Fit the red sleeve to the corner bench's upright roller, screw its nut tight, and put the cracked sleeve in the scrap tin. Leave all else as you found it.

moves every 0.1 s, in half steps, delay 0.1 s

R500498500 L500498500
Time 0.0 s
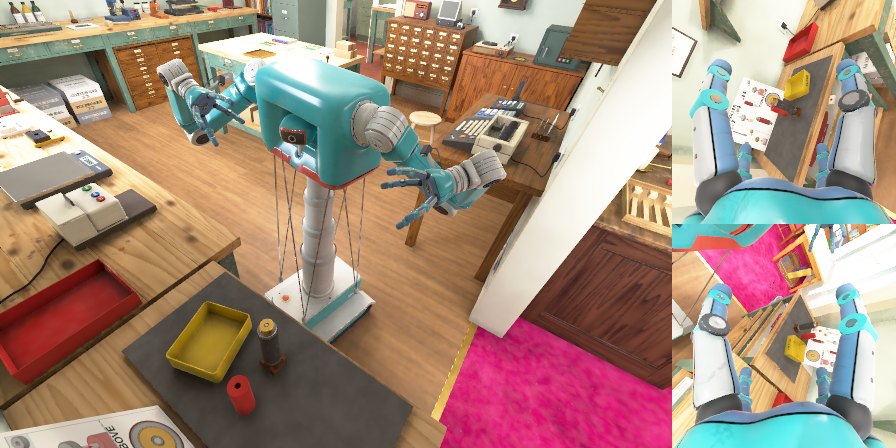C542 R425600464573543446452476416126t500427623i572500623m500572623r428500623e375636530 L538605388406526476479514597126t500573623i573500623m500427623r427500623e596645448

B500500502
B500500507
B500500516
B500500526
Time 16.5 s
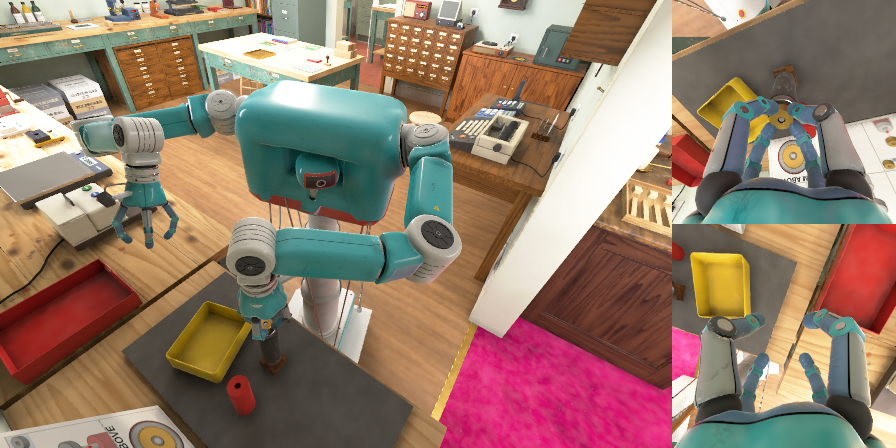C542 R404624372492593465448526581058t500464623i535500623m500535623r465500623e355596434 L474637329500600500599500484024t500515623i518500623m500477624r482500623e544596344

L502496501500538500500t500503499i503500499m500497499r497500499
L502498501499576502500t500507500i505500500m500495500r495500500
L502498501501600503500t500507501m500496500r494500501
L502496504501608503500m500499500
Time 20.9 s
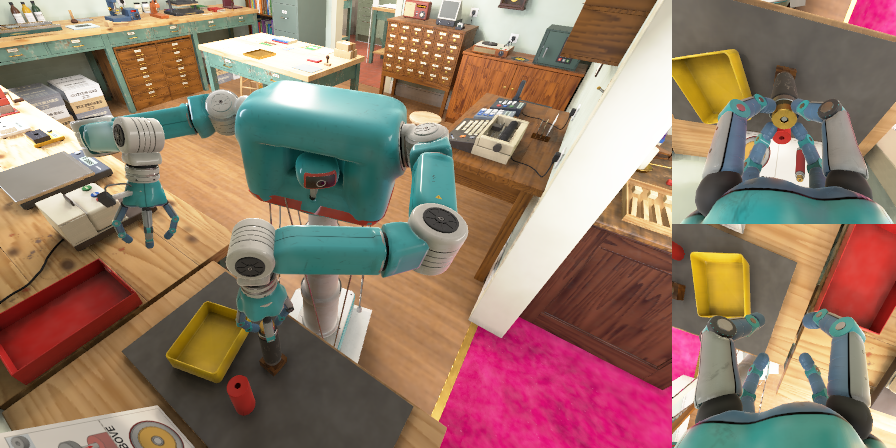C542 R405624372492593465448526581058t500464623i535500623m500535623r465500623e355596434 L474637328500600500593500537027t500519623i521500623m500480623r479500623e545589343

L501496503501410498500t500500499i496500500m500501499r505500500e502512501
L501496503501396498500t500496498i497500498m500507497r504500498
L502498501501392498500t500491495i489500494m500515493r511500494
L502496501501392498500t500486494i483500491m500521490r517500491
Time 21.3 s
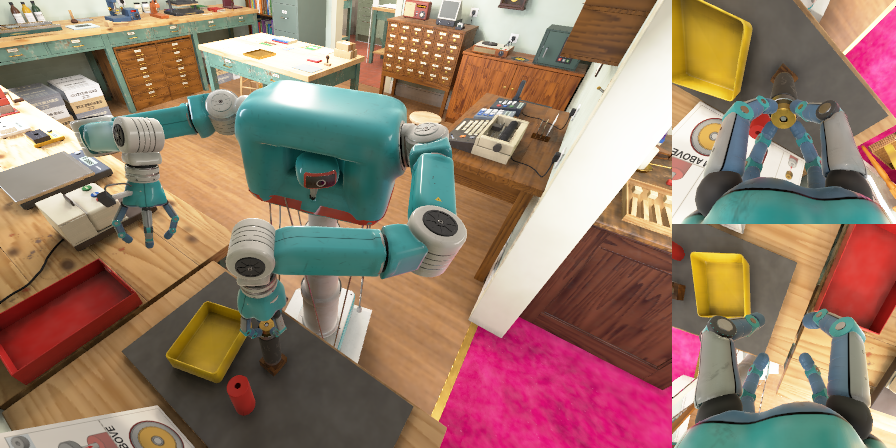C542 R405624372492593465448526581058t500464623i535500623m500535623r465500623e355596434 L474637329500600500548500588024t500518623i519500623m500481624r481500623e545591343

L501496503501390498500t500485493i481500490m500522489r519500490
L501494503501392498500
L502494501501392498500
L502494501501392498500
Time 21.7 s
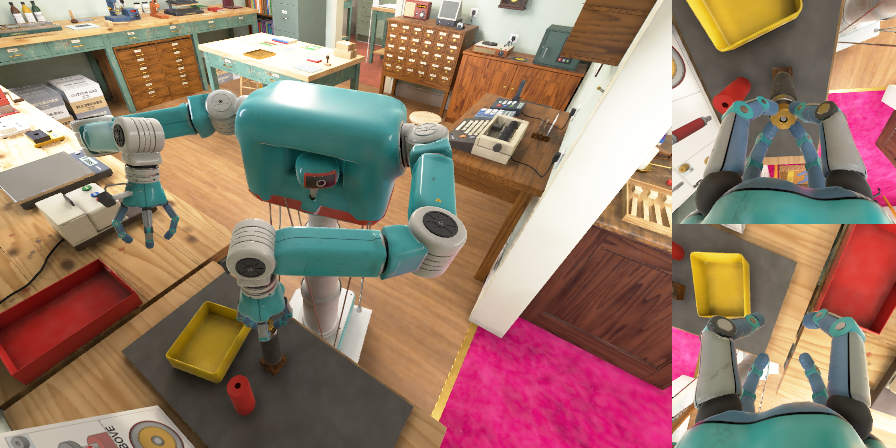C542 R405624372492593465448526581058t500464623i535500623m500535623r465500623e355596434 L474637329500600500479500598021t500517623i517500622m500482623r482500623e545591343

L501494503501392498500
L501494503502392497500
L501496503502390497500
L501496503499392497500
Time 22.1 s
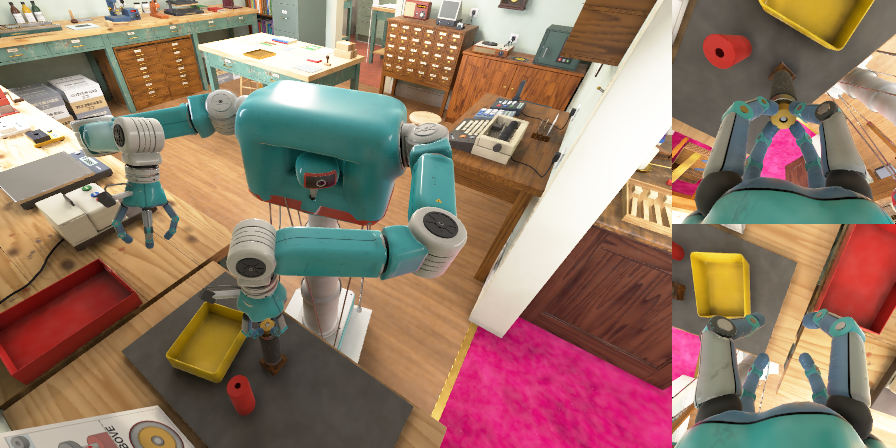C542 R405624372492593465448526581058t500464623i535500623m500535623r465500623e355596434 L474637328500600501409500542021t500517623i517500622m500482623r482500623e545591343

L501494503499392497500e497508501
L502494501501392498500
L501496503501392498500
L501496503501392498500
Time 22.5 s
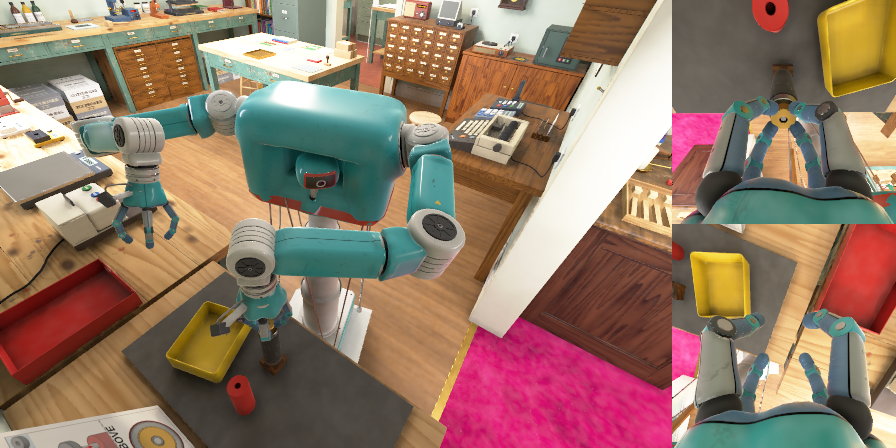C542 R405624372492593465448526581058t500464623i535500623m500535623r465500623e355596434 L474637328500600500407500463021t500517623i517500622m500482623r482500623e545593343

L501494503502392497500
L501494503502392497500
L501496503501390498500
L501496503501392498500
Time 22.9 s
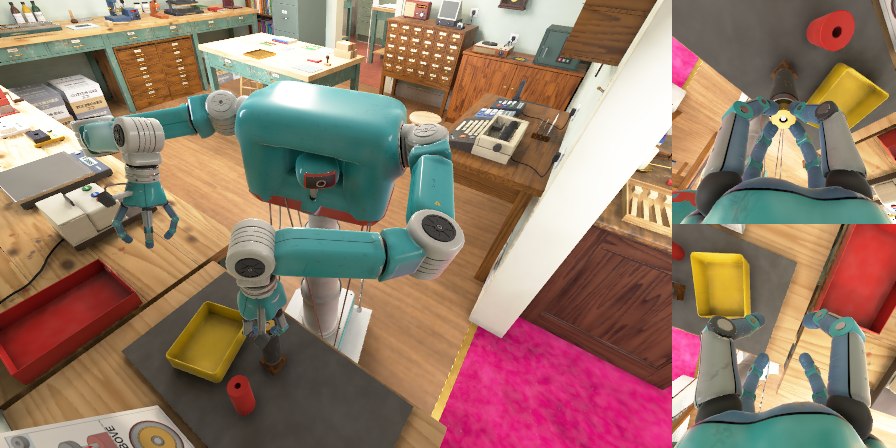C542 R404624372492593465448526581058t500464623i535500623m500535623r465500623e355596434 L474637328500600500454500411021t500516623i517500622m500482624r482500623e544593344

L502494501501392498500e497508501
L501494503501392498500
L501496503501392498500
L501496503502392497500
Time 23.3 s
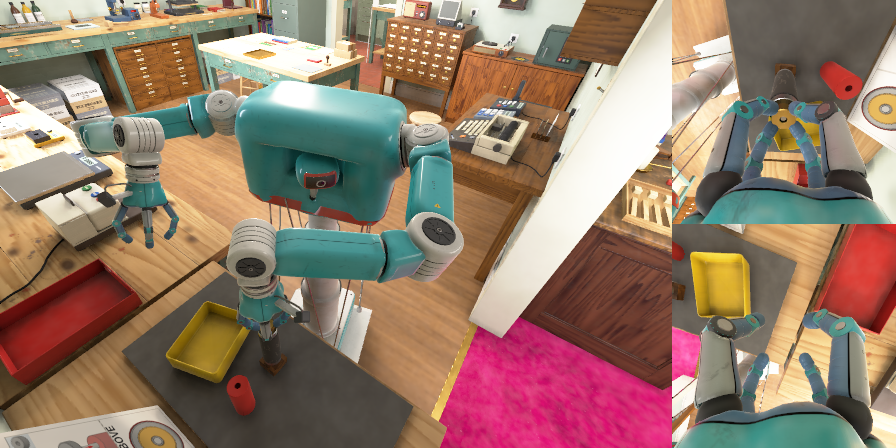C542 R405624372492593465448526581058t500464623i535500623m500535623r465500623e355596434 L474637328500600500533500406021t500516623i517500622m500482624r482500623e545595344

L501494503502390497500
L502496501501390498500e499512502
L502496501501398498500
L501494503501438498500
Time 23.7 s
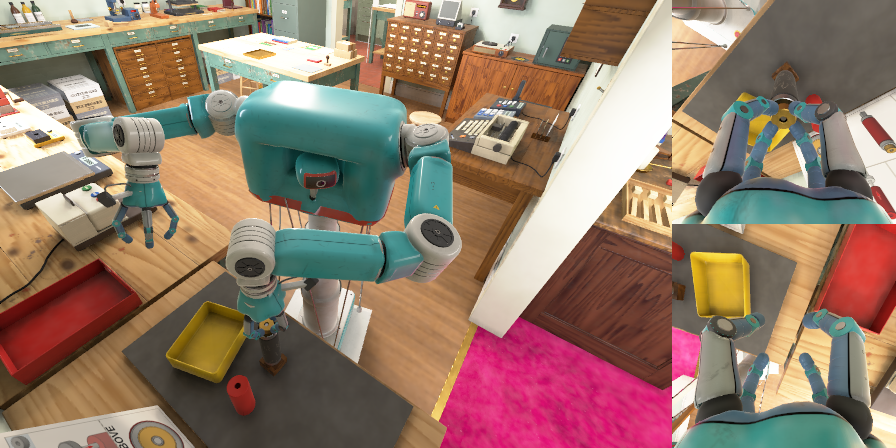C542 R404624372492593465448526581058t500464623i535500623m500535623r465500623e355596434 L474637328500600500592500460021t500516623i517500622m500482624r482500623e544596344

L501496503500478500500
hold
hold
L501496503500502500500t500490495i486500494m500517492r514500493
